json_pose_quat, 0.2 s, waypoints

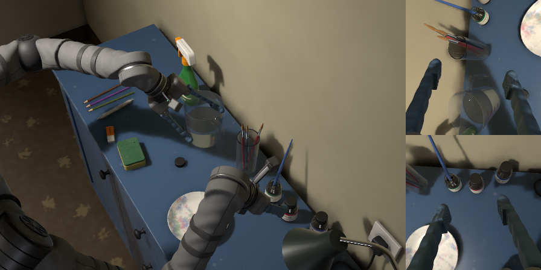R 567 -431 991, 59 -1 -81, -2 -100 0, 76. L 615 -168 1033, 44 -46 -77, -76 27 -59, 100. Camera -57 -838 2131, 45 45 -77, 69 -72 -2
{"right": {"position": [0.567, -0.431, 0.991], "rotation": [0.003, 0.951, -0.010, 0.309], "gripper": 0.076}, "left": {"position": [0.615, -0.168, 1.033], "rotation": [0.063, -0.507, 0.793, -0.332], "gripper": 0.100}}

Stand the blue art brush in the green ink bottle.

{"right": {"position": [0.555, -0.442, 0.999], "rotation": [0.000, 0.951, -0.003, 0.308], "gripper": 0.100}, "left": {"rotation": [0.063, -0.506, 0.794, -0.332]}}
